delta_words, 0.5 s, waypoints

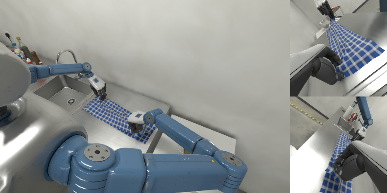R -37 979 614, -1 100 2, -81 -2 58, 0, tips 21 57 172, 33 66 177, 5 61 174, -14 61 79, -31 60 72. L -380 1067 1019, 0 100 -1, -83 1 55, 28, tips 22 -48 176, 33 -98 177, 9 -97 177, -14 -58 92, -31 -56 83. Camera 1149, 2 72 69, 100 -3 0

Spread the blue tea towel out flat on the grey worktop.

R right 29 up 34 away 37t504517493i496488495m502494496r500500500l501499501 L left 1 down 3 tipaway 0 open 2t500502501i500501500m500500500r500500500l500500500
